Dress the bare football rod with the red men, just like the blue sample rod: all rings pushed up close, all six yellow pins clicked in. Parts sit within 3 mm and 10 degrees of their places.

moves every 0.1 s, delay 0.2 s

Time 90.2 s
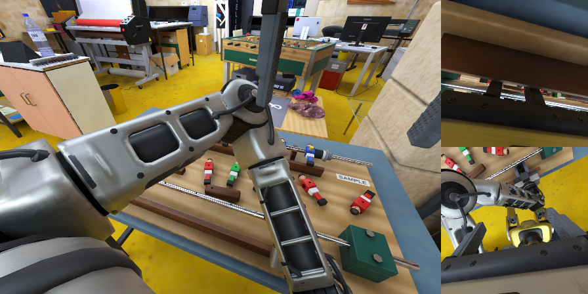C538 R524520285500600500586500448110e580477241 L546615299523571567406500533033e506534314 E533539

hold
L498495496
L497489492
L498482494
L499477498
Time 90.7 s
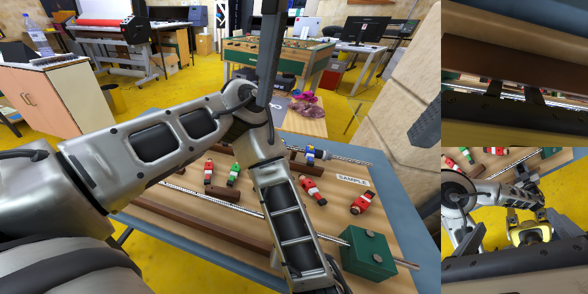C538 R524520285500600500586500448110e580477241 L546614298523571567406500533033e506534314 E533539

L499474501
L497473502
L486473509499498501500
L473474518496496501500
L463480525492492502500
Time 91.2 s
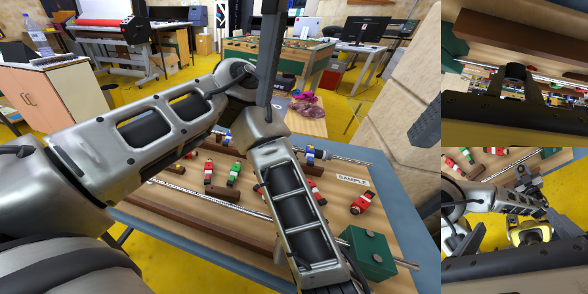C538 R524520285500600500586500448110e580477241 L544601297524571567406500533033e504526316 E533539

L457487529489488504500
L455491530485484504500e435488526
L455494530481481503500e426492521
L454496529480479502500
L454497528480479501500
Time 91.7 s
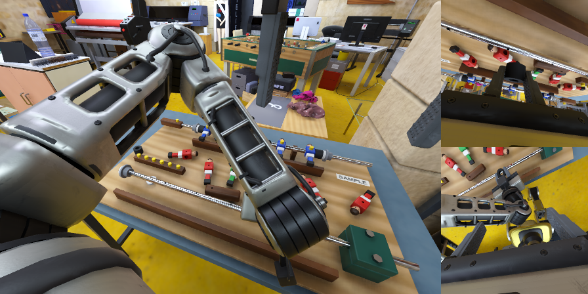C538 R524520285500600500586500448110e580477241 L524591310509582556401500516033e477517330 E533539

L454497526480480499500
L454498525480480497500
L453499523481480496500
L453499522481480495500
L453499520482481493500
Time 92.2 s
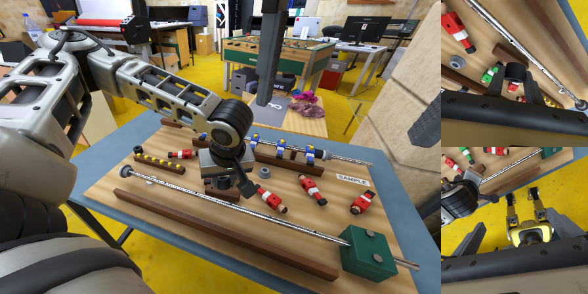C538 R524520285500600500586500448110e580477241 L498589324496598520403501477033e433520330 E533539

L452500518483481492500
L451501516485482492500
L452501515486482491500
L452501514486482490500
L452501514487483489500
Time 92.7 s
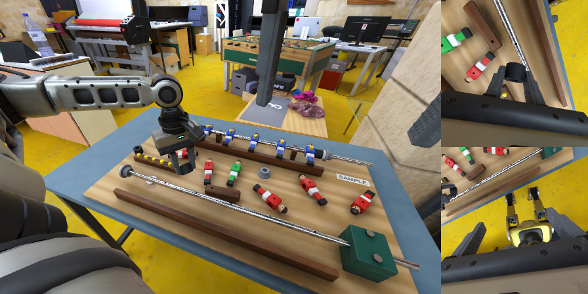C538 R524520285500600500586500448110e580477241 L472589334510599487418501443033e401530311 E533539

L452501513488484489500
L452502512489484488500e486512473
L452503512490483487500e489512478
L452504513491484487500e493508484
L451505513492486488500e497504493
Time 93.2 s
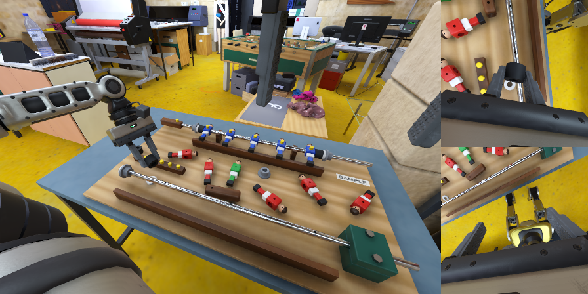C538 R524520285500600500586500448110e580477241 L445590341538588472441500420033e389538293 E533539

L452507514494487490500
L453511514496490492500
L456515513497493494500
L467523511498496497500
L481529507
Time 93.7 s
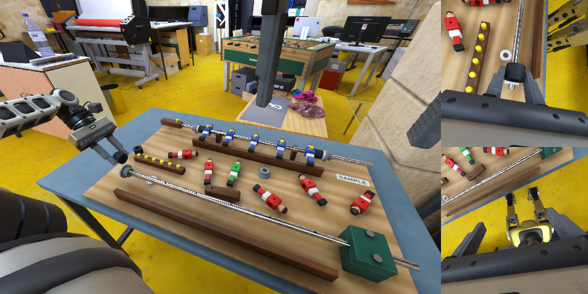C538 R524520285500600500586500448110e581477241 L418593347564573475463500407033e387539291 E533539

L491528504
L497523502501500501500
L500513500
L500504500
hold
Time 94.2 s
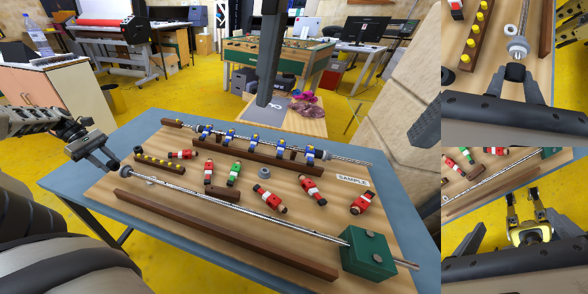C538 R524520285500600500586500448110e580477241 L408607350567571476467500406033e394536303 E533539

hold
L505500498499500499500
L509499496
L511499495500500499500
L513499495
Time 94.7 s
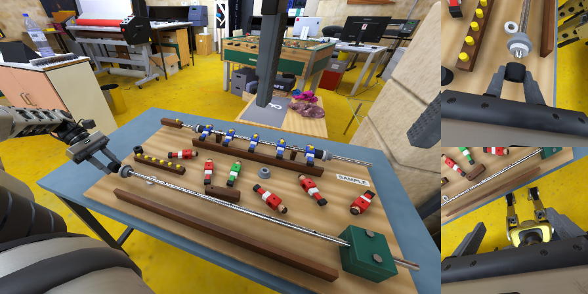C538 R524520285500600500586500448110e580477241 L409608350567570476467500406033e394536303 E533539

L517500494
L522500492e491500487
L532500488e490498484
L549500481
L559500477
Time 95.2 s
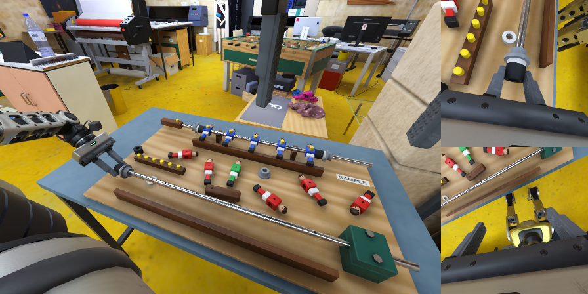C538 R524520285500600500586500448110e581477241 L415608348567571478468500405033e390537296 E533539

L561500477
R503500499 L561500477
R502500500 L560500477
R502500500 L559500477
L559500477
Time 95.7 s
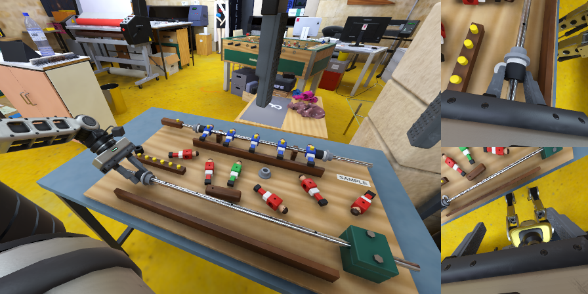C538 R524520285500600500586500448110e581477241 L438608340566571478468500405033e387537289 E533539

L560499477
L560499477
L560499476
L560499477
L560500477
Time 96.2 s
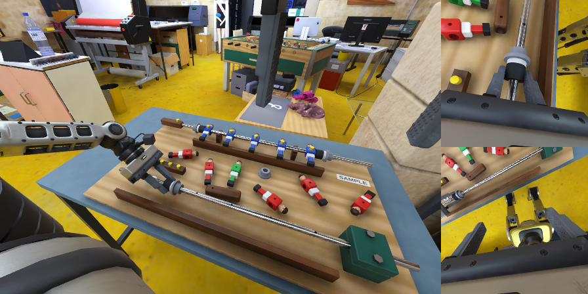C538 R524520285500600500586500448110e581477241 L463608331566571477467500405033e389536292 E533539

L559499477
L559499477
L559499477e529499537
L559499477e535498539
L558499477e538501536
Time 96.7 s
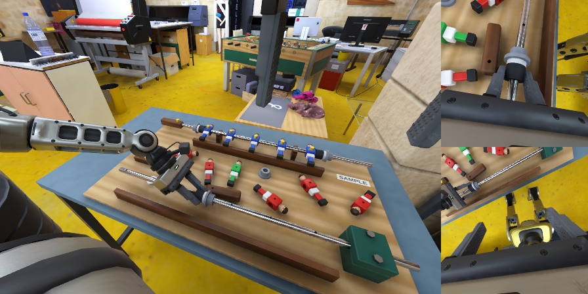C538 R524520285500600500586500448110e581477241 L488608323566571477467500406033e396536304 E533539

L557499477
L558499477
L558499477500500498500e554498533
L558499477e555502528
L557499478
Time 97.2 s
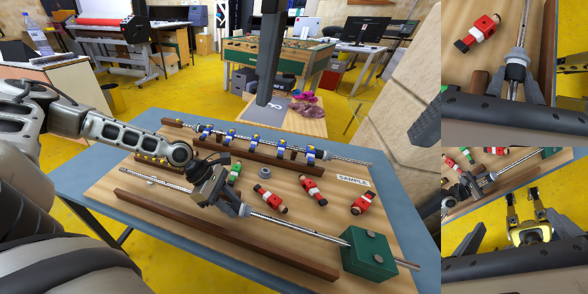C538 R524520285500600500586500448110e581477241 L514607314566571477467500406033e414535321 E533539

L558499478
L558499477
L558499477
L558499478
L556499478
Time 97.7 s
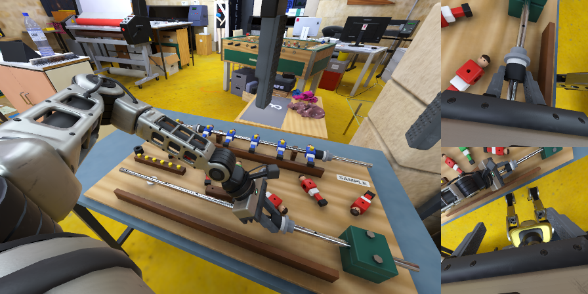C538 R524520285500600500586500448110e581477241 L538608305566572477468500405033e439538333 E533539

L549499481
L540499484e537508497
L532499487
L526499489
L523499490
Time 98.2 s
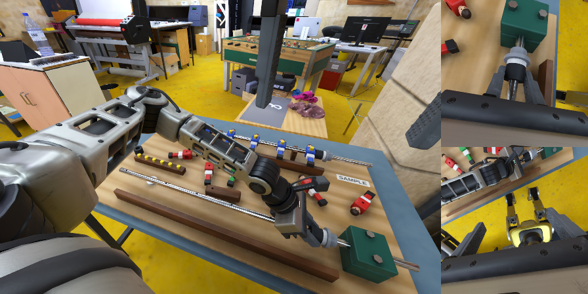C538 R524520285500600500586500448110e581477241 L559608298566571477467500405033e460543334 E533539

L521499491
L518499492
hold
hold
hold
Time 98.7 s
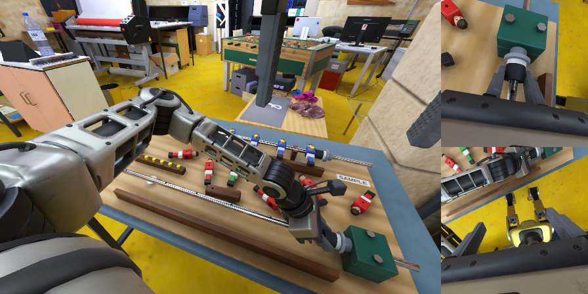C538 R524520285500600500586500448110e581477241 L565608296566571477467500405033e466544333 E533539

L516499493
L518499492
hold
hold
L511499495
L505499497
